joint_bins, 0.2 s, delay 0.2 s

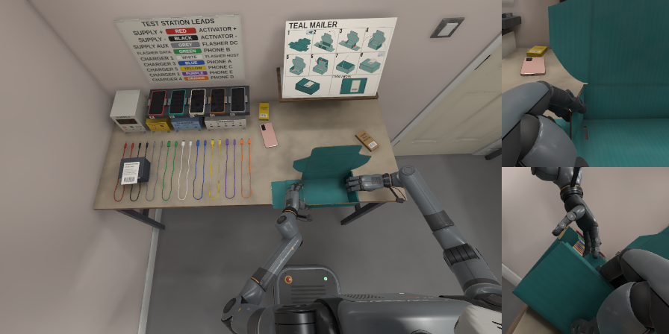R joints 23 33 -21 70 105 -73 -95, 543 -150 857, 9 48 -87, 0 88 48, 13, tips 17 37 121, 25 66 124, 6 67 124, -15 69 121. L joints -5 35 -42 104 -15 -25 95, 503 84 873, 24 -63 -74, -97 -24 -10, 96, tips 19 7 124, 29 -108 122, 6 -112 124, -18 -103 121. Torso joints 771. Base. Camera 191 300 1940, 41 2 -91, -2 -100 -3

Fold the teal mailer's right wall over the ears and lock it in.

128 135 113 150 101 142 156 0 128 129 128 127 126 128 128 127 128 128 128 128 128 128 128 128 128 128 128 255 128 128 128 128 128 128 128 128 128 128 128 128 128 128 128 128
